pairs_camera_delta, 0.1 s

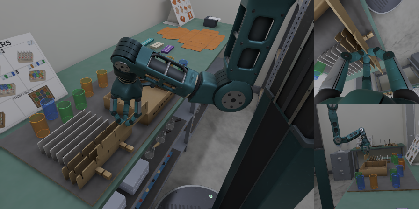R -103 52 647, -13 87 47, 4 48 -88, 0, tips 0 -7 152, 10 6 152, -6 4 152. Base. Camera 569, 5 -79 -61

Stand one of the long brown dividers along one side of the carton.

position x=+24 y=-32 z=+41 rotation rx=+0.3 ry=+0.0 rz=+0.0 thumb thumb_x=+0 thumb_y=+13 thumb_z=-7 index index_x=-17 index_y=-9 index_z=-10 middle middle_x=+15 middle_y=-9 middle_z=-10 | base forward=+0 left=+0 turn_left=+0.0
